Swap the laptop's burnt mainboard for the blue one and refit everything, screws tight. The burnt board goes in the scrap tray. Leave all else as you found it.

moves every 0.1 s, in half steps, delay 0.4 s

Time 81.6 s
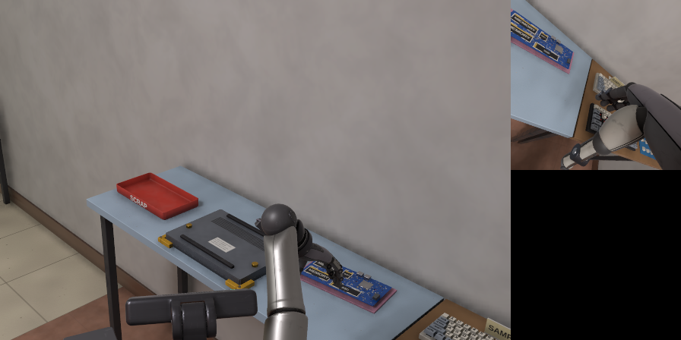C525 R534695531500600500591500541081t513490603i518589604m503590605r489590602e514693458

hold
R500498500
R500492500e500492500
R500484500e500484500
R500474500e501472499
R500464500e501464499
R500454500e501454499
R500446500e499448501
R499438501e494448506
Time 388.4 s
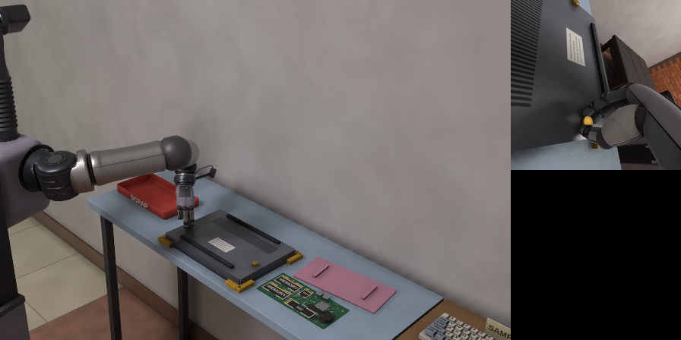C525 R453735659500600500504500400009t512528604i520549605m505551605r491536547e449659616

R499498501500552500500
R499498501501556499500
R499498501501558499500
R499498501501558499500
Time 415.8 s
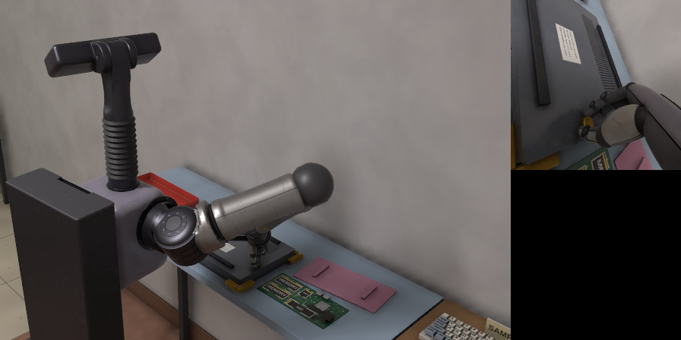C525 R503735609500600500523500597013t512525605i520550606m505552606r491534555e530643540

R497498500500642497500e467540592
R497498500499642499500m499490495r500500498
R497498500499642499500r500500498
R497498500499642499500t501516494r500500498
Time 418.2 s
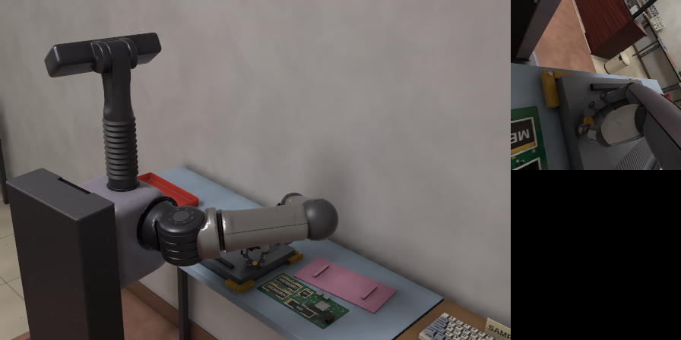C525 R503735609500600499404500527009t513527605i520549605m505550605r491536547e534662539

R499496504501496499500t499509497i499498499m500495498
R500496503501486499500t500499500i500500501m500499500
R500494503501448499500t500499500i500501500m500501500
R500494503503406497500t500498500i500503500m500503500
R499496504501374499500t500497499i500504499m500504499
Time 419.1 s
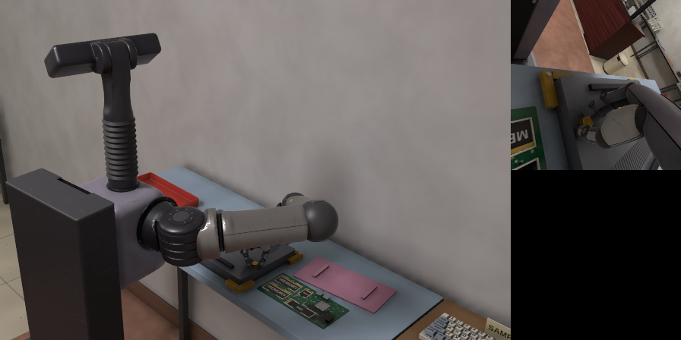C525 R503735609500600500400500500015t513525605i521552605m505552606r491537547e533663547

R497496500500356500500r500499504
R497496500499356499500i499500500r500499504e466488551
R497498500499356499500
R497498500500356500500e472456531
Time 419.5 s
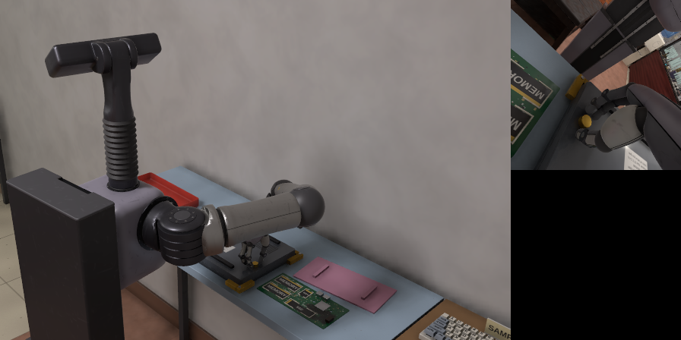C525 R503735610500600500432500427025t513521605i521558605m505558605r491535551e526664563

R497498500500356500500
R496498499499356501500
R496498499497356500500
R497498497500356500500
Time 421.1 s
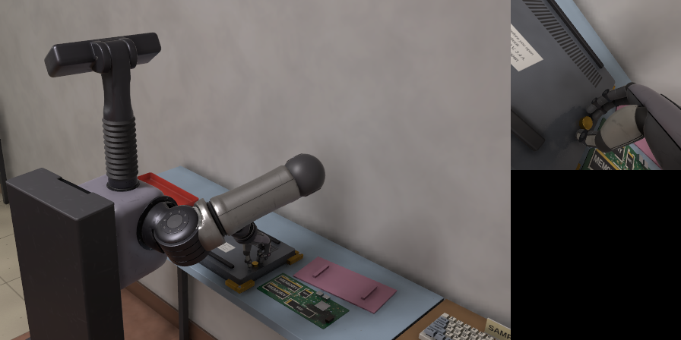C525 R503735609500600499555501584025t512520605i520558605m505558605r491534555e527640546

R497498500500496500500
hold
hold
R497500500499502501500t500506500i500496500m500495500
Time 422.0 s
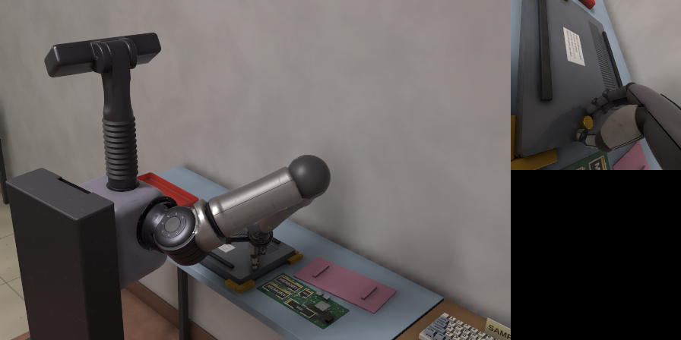C525 R503735609500600500504500600021t512523605i520556605m505556606r491534555e528637540

R497500500500552500500t500500499i500496500
R496500501499594499500t501505498i500499499m500496498e505532537
R497500503499624499500t501512497i499497499m500492498r500500498
R499500501500638497500t502516495i499496498m499491497
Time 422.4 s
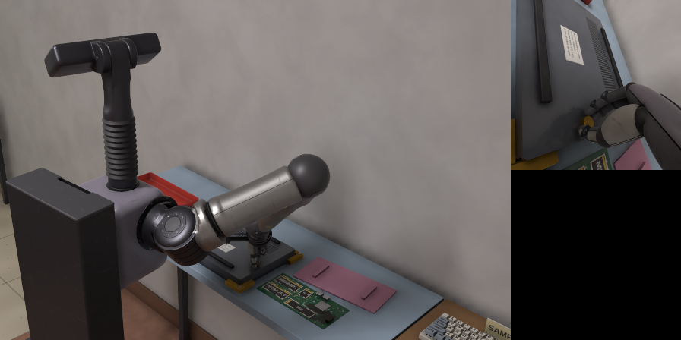C525 R503735609500600499509501600013t512527605i520552605m505552606r491534555e528637541

R499498501500642497500t502516495i499495498m499491497r500500497
R499500501500642497500t502517494i499494498m499490496
R497498500500642497500t502518494m500490496r500500498e467538586
R499498499500642497500r500500498
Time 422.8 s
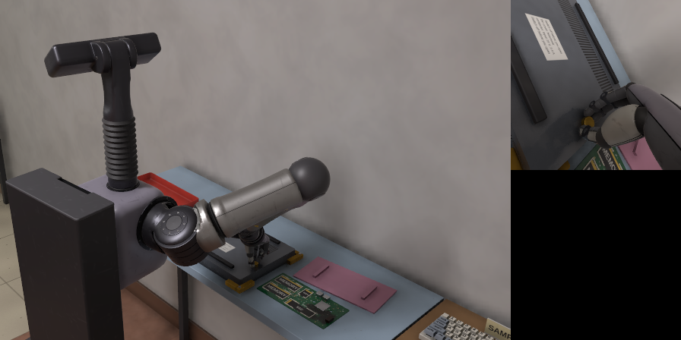C525 R503735609499600499557502582011t512528604i520550605m506552606r491534555e527642550

R499498499500644497500r500500498
R497500500499644499500
R497500500499642499500t501517494r500500498
R497500500499642499500
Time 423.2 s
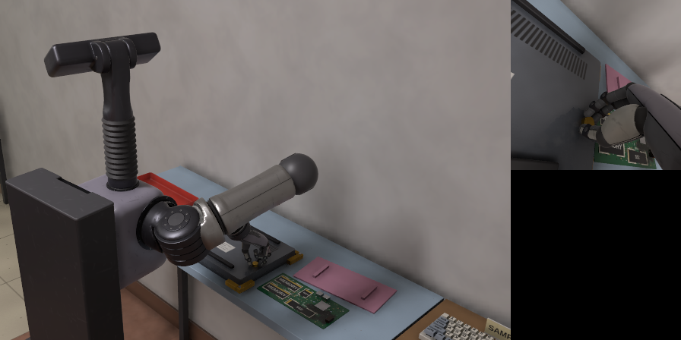C525 R503735610499600500599501515009t513529604i520550605m505552606r491534552e522648565

R496500499500642500500
R496500499500642500500i499493497m499489495r500501498e508544500
R496500499500642500500
R496500499500642500500
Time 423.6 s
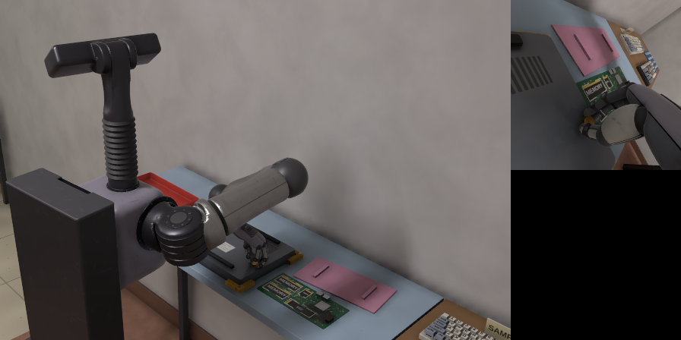C525 R503735610500600499578500438009t513529604i520550605m505552606r491534550e519655572

R496498499500642500500
R496498499501642499500
R496498499500644500500
R496498499499644499500t499516494r500501499
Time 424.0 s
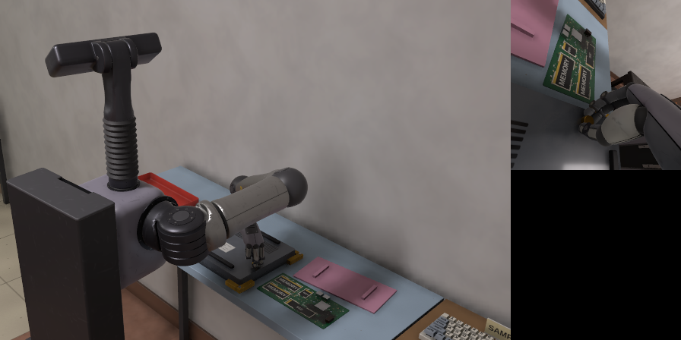C525 R503735610500600499508499400009t514529604i520550605m505552606r491535548e521661570

R496498499500644500500
R496498499501644499500
R494498500501644499500
R494498500500636500500
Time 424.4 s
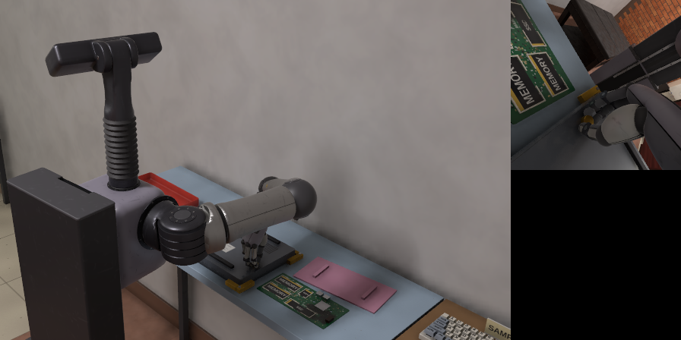C525 R503735609500600500433500426009t514529605i520550605m504551605r491535547e527663561

R496498501501598501500
Rt499517494m501491497
hold
R494498503500504500500
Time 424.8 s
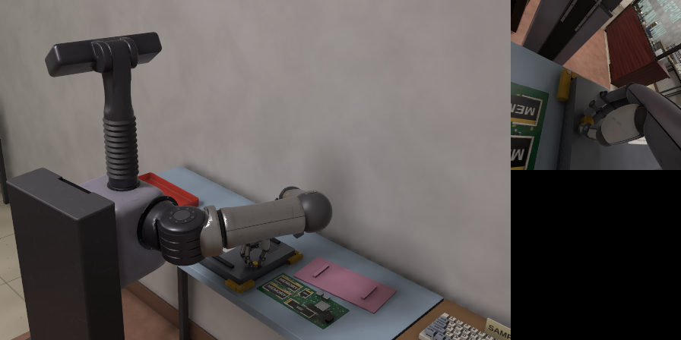C525 R503735609501600499400501499009t513529605i520550604m504551605r491536546e533662544

hold
hold
hold
R497498503500494500500t499509497i499497499m500496498
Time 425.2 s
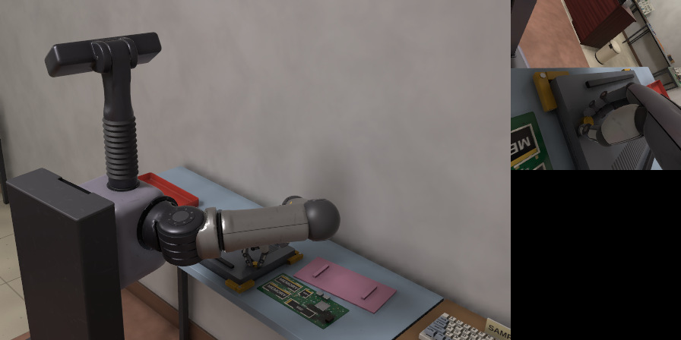C525 R503735609500600500405500532009t513528605i520549604m506551606r491536546e534661538

R497496503500484500500t500501500i500501500m500499500
R497496503501446499500t500499500i500502500m500502500
R499496501501404499500t500498500i500503500m500503500
R499496501500372500500t499497500i500504500m500504500
R497496503500358500500t499493499i500507500m500507499r500499502
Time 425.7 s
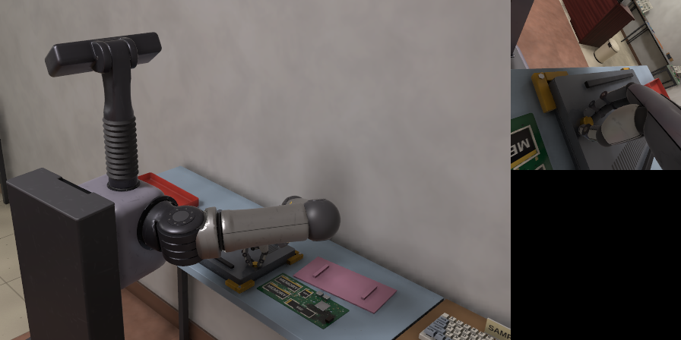C525 R503735609499600499405500531010t513527605i520549604m506551606r491536546e534661539

R496496501499354501500t500495499r500498505e458510603
R496498501500354500500i500503501m500503500r500498506
R497498500500356500500r500499505
R497498500500356500500t500501500r500500504
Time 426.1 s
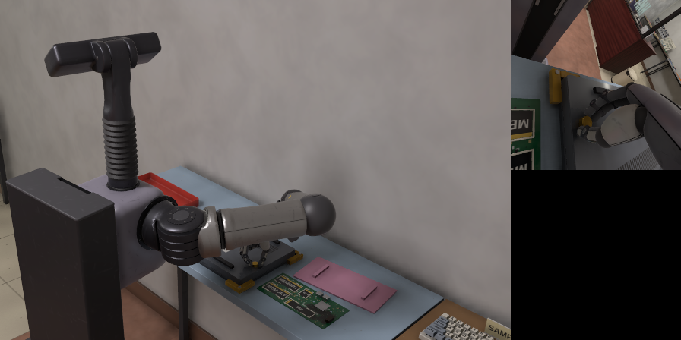C525 R503735609500600500402500480017t513524605i520553604m506554606r491536547e531663552

R497498500500356500500m499500500r500500503
R497498500499356499500
R497498500499356499500
R497498500499356499500
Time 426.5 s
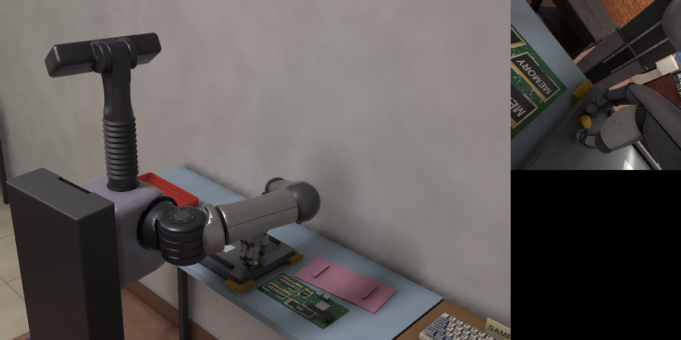C525 R503735610500600500449500414026t513520604i520558605m506558606r491534553e524663566

R497498500499356501500e496468499
R496498499499356501500
R497498497499356501500
R497498500500356500500
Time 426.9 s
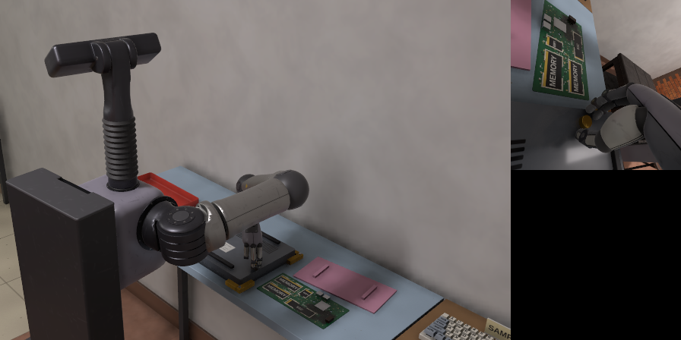C525 R503735610500600500529500404025t513521604i520558605m505558606r491534555e519658572

R499498499500356500500
R499498499500356500500
R497498497500356500500e536464420
R496498499499356501500
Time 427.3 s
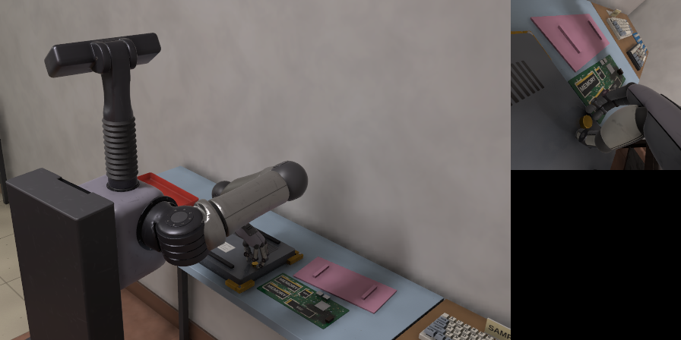C525 R503735609500600499590500457025t513521604i520558605m505558606r491534555e520652569

R497500497500356500500
R499500499500356500500
R499502499501356501500e519476403
R497502500501364501500
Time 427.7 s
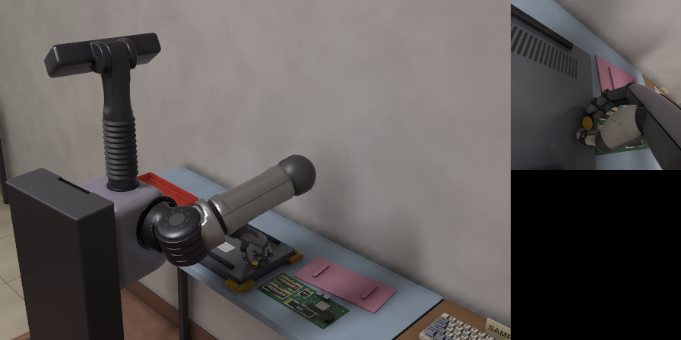C525 R503735609500600499593500537025t513521604i520558605m505559606r491534555e525645557

R497500500501402501500
R497498500500446500500
R497498500500480500500
hold
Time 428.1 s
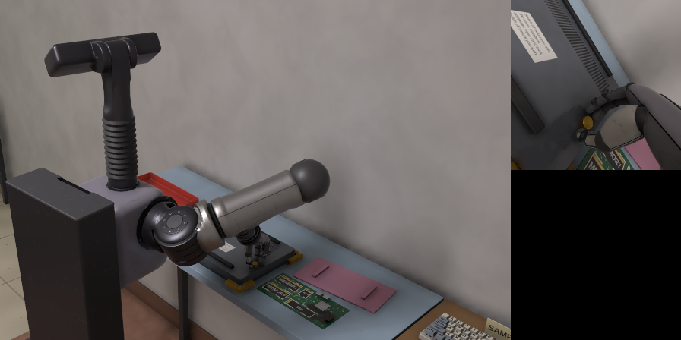C525 R503735609500600499536501593025t513521604i520558605m505559606r491534555e529641541

hold
hold
R499500501500504500500t500505500i500495500m500494500
R497500503500506500500
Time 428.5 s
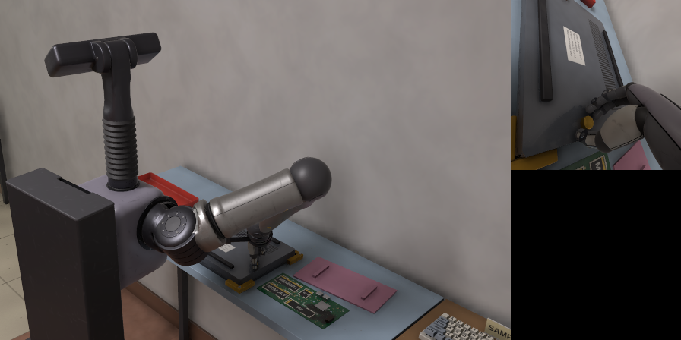C525 R503735609500600499503501600025t513521604i520558605m505558606r491534555e528638540

R499500501500508500500i500494500m500494500
R499500501500508500500t500504500i499494500m500494500
R499500501500510500500t500504500i500494500m500494500
R497500500500516500500t500502500i500494500m500499499
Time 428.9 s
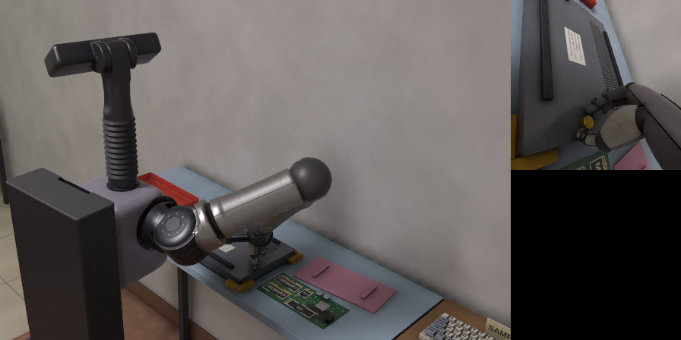C525 R503735609500600500504500600020t513523604i520555606m505556606r491534555e528638540

R497500500500552500500t500505498i499497499m500497498e510528507
R497500500500592500500t501512496i498495498m500494497r500500498
R497500500500626500500t502517494i498493497m500491496
R499500501500638500500i498493497r500500497
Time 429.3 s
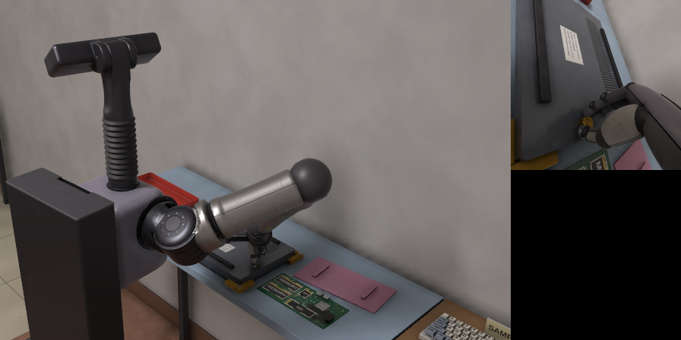C525 R503735609500600500509500600012t513526605i520550606m505551606r491534555e529639540

R499500501500642497500t503516495i498492497m499490496
R497500500500642497500r500500498e468536602
R497498500499644499500t503517494r500500498
R497498500499644499500i499492497m500491496r500500498
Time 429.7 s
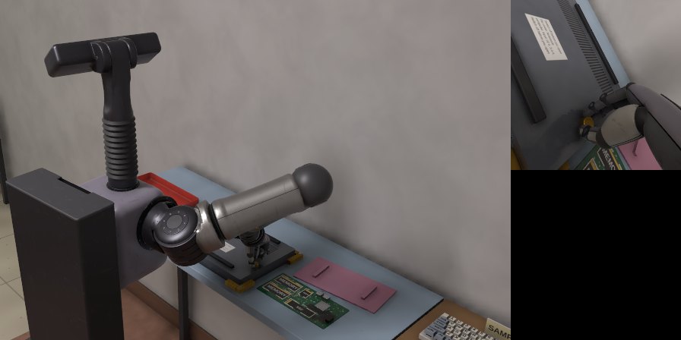C525 R503735609499600500557501582010t512527604i520549606m505551606r491534553e529644548

R497500500499642499500
R497500500499642499500r500501498
R496500499500642500500
R497500500500642500500e486528525
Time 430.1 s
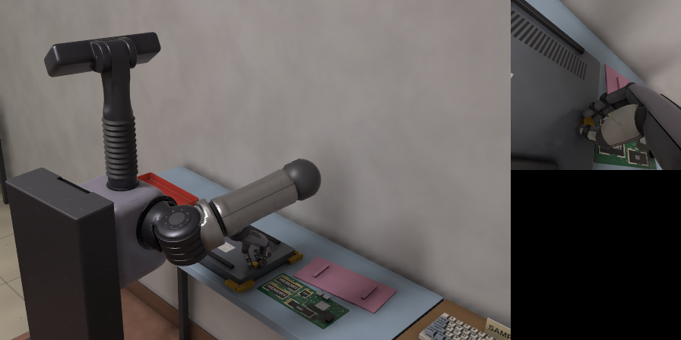C525 R503735610499600500599501515009t513528604i519549605m504550606r491534551e523650564

R497498500500642500500t502515495m500490496r500501498
R496498501500644500500
R496498501500644500500
R496500501500644500500
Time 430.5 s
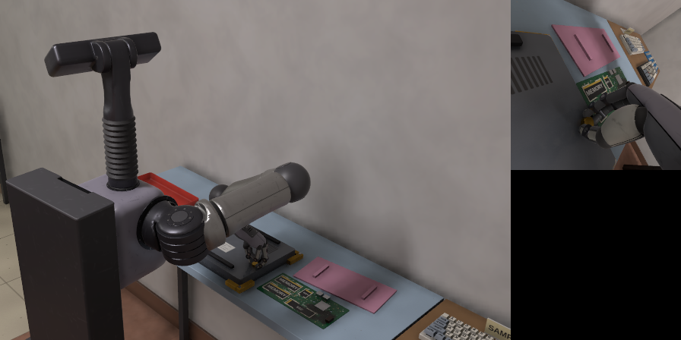C525 R503735610500600500578500438009t513528604i520549606m505551606r491535549e520657571

R497500500501642499500
R497500500501642499500
R499500501501644499500e543516432
R499500501500644500500
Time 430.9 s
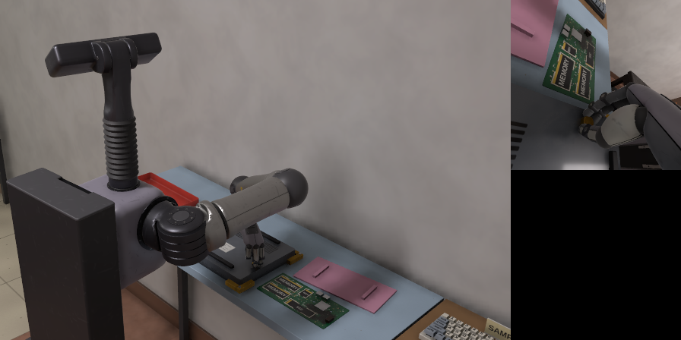C525 R503735609500600499508499400009t513528604i520549606m505551606r491536547e521661570

R499500501500644500500
R499500501500644500500
R499500501501644499500
R499498501500636500500e528490391
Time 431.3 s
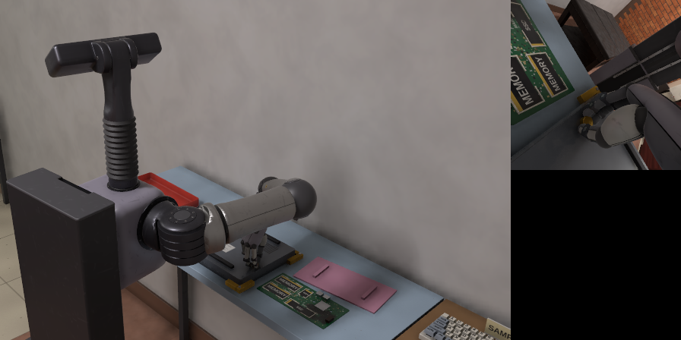C525 R503735609500600500433500426009t514528604i520549606m505550606r491536547e527664560

R499498501500598500500
hold
R499498501500520500500
Rt500516494m500492496
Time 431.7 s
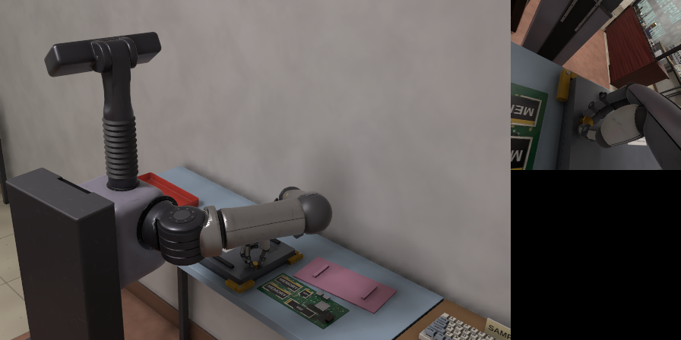C525 R503735609500600500400500499009t514527604i520549605m505550606r491536547e533663543

hold
hold
R499498501500496500500t500508497i499496498m500496498
R499496501500486500500t501500500i500499500m500499500
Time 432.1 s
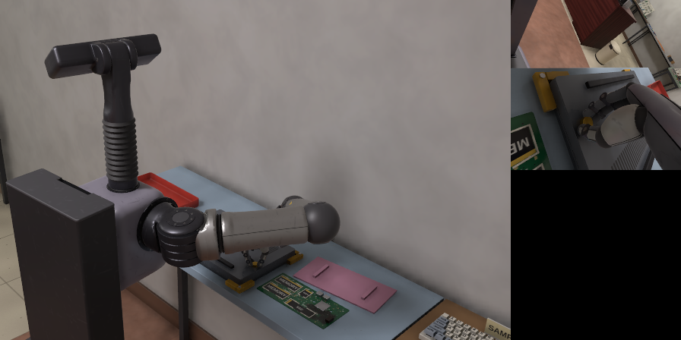C525 R503735609500600500405500531009t514527604i520549605m505550606r491536547e534662538

R500496503500446500500t500498500i500501500m500501500
R500494503500402500500t500497500i500503500m500503500
R497496503500368500500t500497500i500503500m500504500
R497496503500354500500t500494500i500507499m500507499r500499502
R496498501500350500500t499496500i499507499r500499504
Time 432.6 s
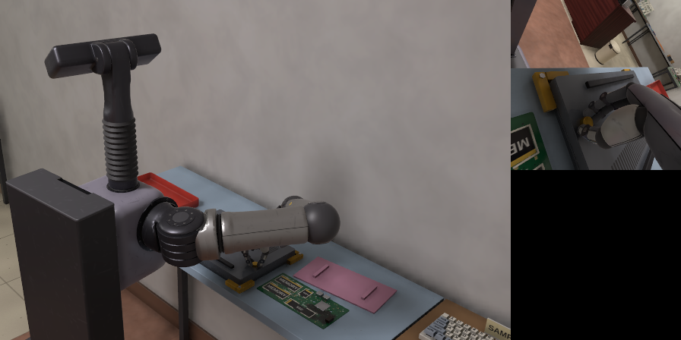C525 R503735609500600500404500527012t514526604i521550606m505551606r491536547e534663540

R496498501500348500500i499505499r500498505
R497498500500348500500i499501500m500501500r500499505
R497498500499348499500r500499504
R497498500499348499500r500500503
